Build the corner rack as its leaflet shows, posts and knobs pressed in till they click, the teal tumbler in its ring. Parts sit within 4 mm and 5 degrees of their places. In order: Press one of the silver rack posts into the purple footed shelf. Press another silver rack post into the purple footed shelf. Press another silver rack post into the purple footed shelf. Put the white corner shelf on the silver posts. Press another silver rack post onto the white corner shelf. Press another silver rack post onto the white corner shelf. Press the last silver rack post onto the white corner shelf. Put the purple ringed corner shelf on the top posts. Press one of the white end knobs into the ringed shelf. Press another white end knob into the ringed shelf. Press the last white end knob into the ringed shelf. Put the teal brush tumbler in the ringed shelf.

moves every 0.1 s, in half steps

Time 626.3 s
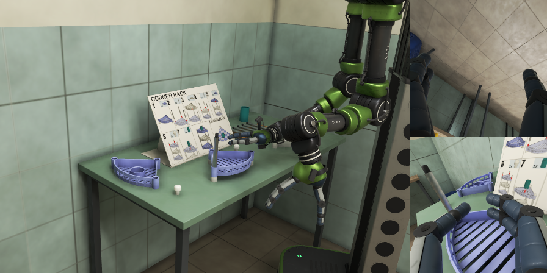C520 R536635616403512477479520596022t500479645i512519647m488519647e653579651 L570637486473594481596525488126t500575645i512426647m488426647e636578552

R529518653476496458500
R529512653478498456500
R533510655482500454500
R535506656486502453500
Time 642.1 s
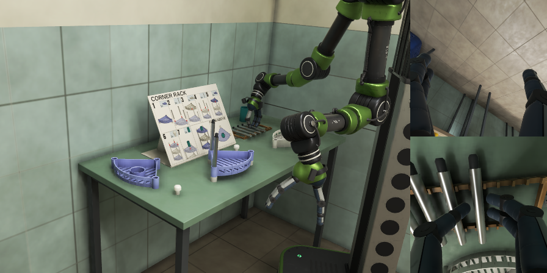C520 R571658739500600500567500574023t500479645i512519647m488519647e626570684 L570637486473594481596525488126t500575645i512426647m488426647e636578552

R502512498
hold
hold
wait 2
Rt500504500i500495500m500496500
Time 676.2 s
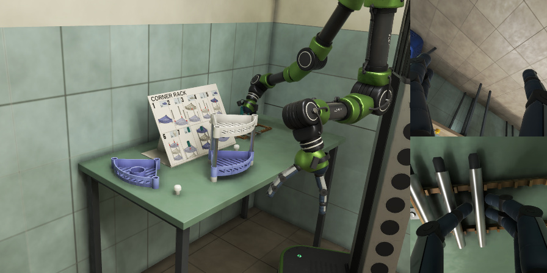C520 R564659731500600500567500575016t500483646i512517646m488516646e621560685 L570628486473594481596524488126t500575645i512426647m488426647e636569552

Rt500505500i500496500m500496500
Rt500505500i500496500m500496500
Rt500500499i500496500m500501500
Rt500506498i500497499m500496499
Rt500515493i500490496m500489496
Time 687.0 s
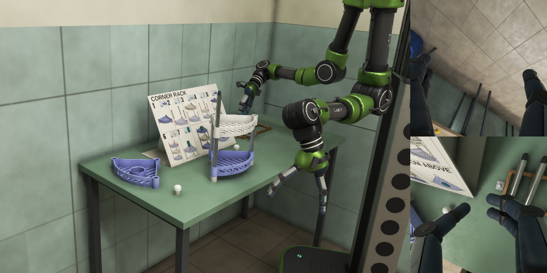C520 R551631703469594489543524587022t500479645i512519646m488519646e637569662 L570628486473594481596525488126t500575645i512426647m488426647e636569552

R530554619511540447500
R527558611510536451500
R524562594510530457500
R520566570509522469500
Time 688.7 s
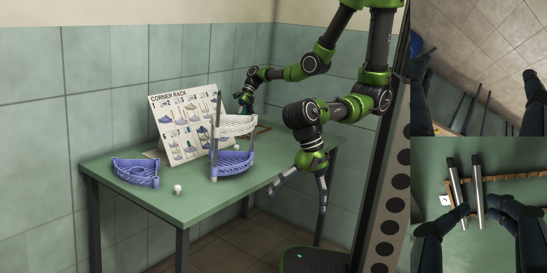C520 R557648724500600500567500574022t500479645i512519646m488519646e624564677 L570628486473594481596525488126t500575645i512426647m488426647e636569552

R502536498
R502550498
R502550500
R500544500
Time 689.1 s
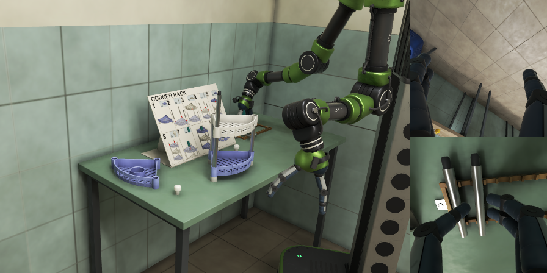C520 R557654724500600499567500574022t500479645i512519646m488519646e622562679 L570628486473594481596525488126t500575645i512426647m488426647e636569552

R502536498
R500522498502500502500
hold
hold
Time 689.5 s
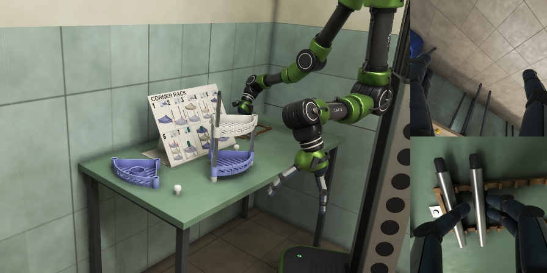C520 R557659724500600500567500574022t500479645i512519646m488519646e620561681 L570628486473594481596525488126t500575645i512426647m488426647e636569552

R502500498
hold
hold
Rt500505500i500496500m500496500
hold
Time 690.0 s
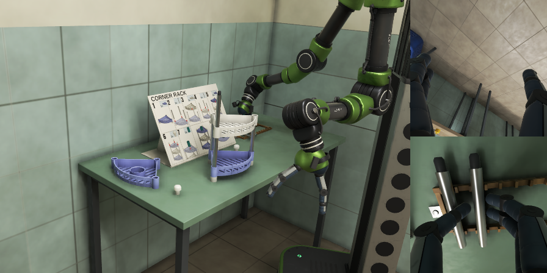C520 R557659724499600500567500574019t500482645i512518646m488518646e620561681 L570628486473594481596524488126t500575645i512426647m488426647e636569552

Rt500505500i500496500m500496500
Rt500505500i500496500m500496500
Rt500505500i500501500m500501500
Rt500501500i500499500m500499500
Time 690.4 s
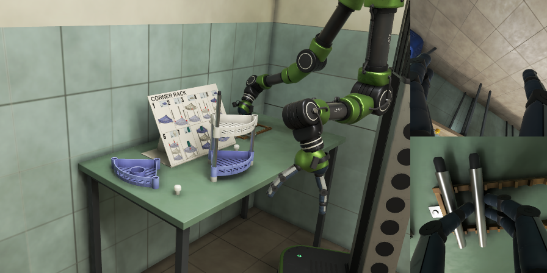C520 R557659724499600500567500574013t500486646i512516647m488516647e620561681 L570628486473594481596525488126t500575645i512426647m488426647e636569552

Rt500509496i500492497m500492497
Rt500517491i500484494m500484494
Rt500523487i500480491m500480491
hold
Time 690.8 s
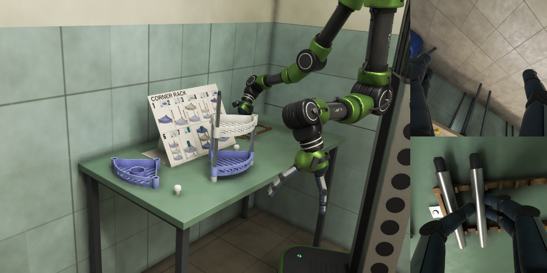C520 R557659724500600500567500574009t500488644i512515646m488515646e620561681 L570628486473594481596524488126t500575645i512426647m488426647e636569552

R500482500i500480491m500480491
R498456498500500502500t500521489
R497428488501498508500
R493410469504492518500
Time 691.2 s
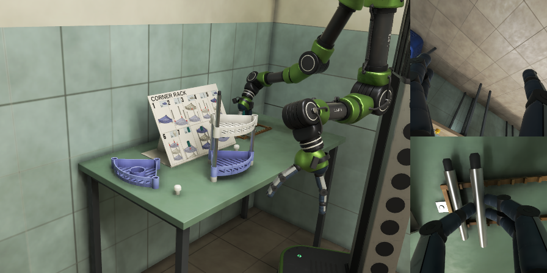C520 R556652723497600501567501575009t500488644i512515646m488515646e623563678 L570628486473594481596524488126t500575645i512426647m488426647e636569552

R489402445509486531500
R485398422512480543500
R480396404516476550500
R477394394515474554500
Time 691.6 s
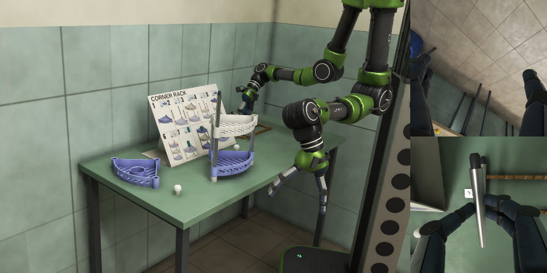C520 R553637712476597506557509581009t500488644i512515646m488515646e635569664 L570628486473594481596524488126t500575645i512426647m488426647e636569552

R471396389517472556500
R463398388517470556500
R455402388515468554500
R447406387516466552500
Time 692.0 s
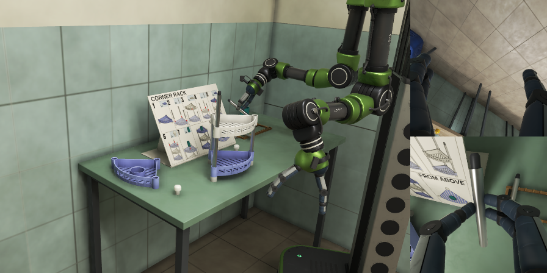C520 R546621695448585509540515590009t500488644i512515646m488515646e647570651 L570629486473594481596524488126t500575645i512426647m488426647e636569552

R441412387514466551500
R436420386514468551500
R434426384511472553500
R436430382511474553500
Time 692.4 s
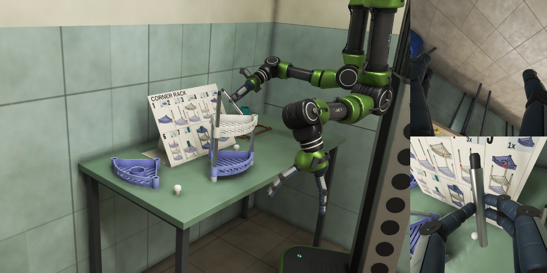C520 R535608677426567504520516597009t500488644i512515646m488515646e653570647 L570629486473594481596524488126t500575645i512426647m488426647e636569552

R440430380509478555500
R444430377509482557500
R448430375509486559500
R452428375511490559500
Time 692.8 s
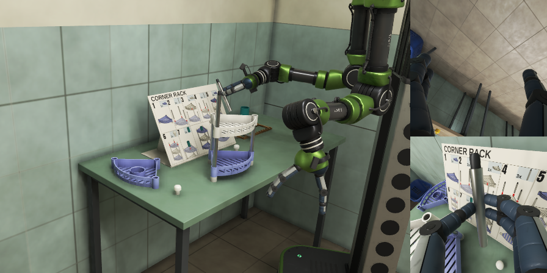C520 R525596657409542500506514599009t500488644i512515646m488515646e658570647 L570629486473594481596524488126t500575645i512426647m488426647e636569552

R459428374513492559500
R465428373515494558500t500520490i500479491m500479491
R471438375516494552500
R476456380516496546500
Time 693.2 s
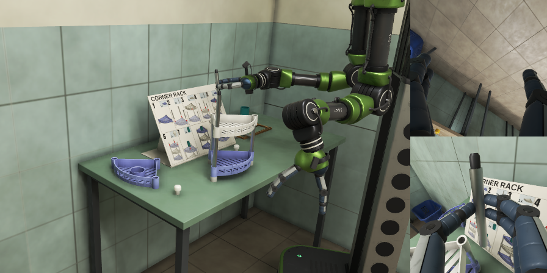C520 R519585638401514499500506600009t500488644i512515646m488515646e660570649 L570629486473594481596524488126t500575645i512426647m488426647e636569552

R483486398515496535500
R490518427510498525500
R498532458507498515500
hold
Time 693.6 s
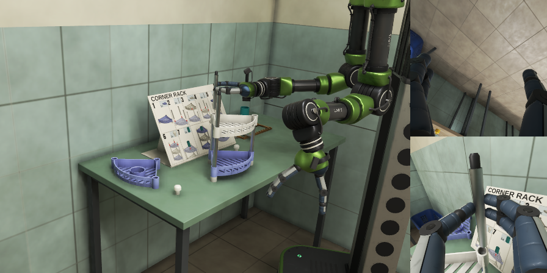C520 R517587626400501498498500600009t500488644i512515646m488515646e657570651 L570629486473595481596524488126t500575645i512426647m488426647e636569552

hold
R502504498
hold
hold
hold
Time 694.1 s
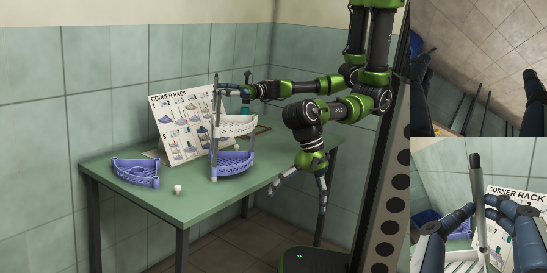C520 R517588626400500498498500600009t500488644i512515646m488515646e657570651 L570629486473594481596524488126t500575645i512426647m488426647e636569552

R502502500
R502506500
R502510500498500502500
R504512500
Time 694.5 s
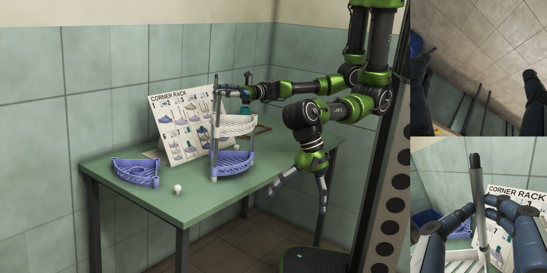C520 R517589626400499498498500600009t500488644i512515646m488515646e656570651 L570629486473594481596524488126t500575645i512426647m488426647e636569552

R504514500
R504514500500500502500
R502512500
R502512500
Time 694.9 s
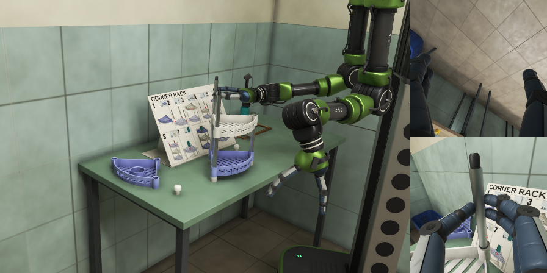C520 R517591626400499498498500600009t500488644i512515646m488515646e656570651 L570629486473594481596524488126t500575645i512426647m488426647e636569552

R502514500
R502514500
R502514500
R502514500
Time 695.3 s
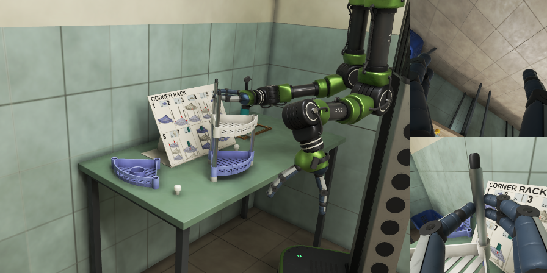C520 R517593626400499498498500600009t500488644i512515646m488515646e655570651 L570629486473594481596524488126t500575645i512426647m488426647e636569552

R502514500
R502512500
R502512500
R502512500
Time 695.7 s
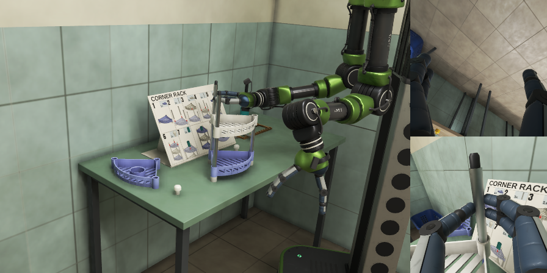C520 R517595626400498498498500600009t500488644i512515646m488515646e655570651 L570629486473594481596525488126t500575645i512426647m488426647e636569552

R502514502
R502516502
R502516502
hold
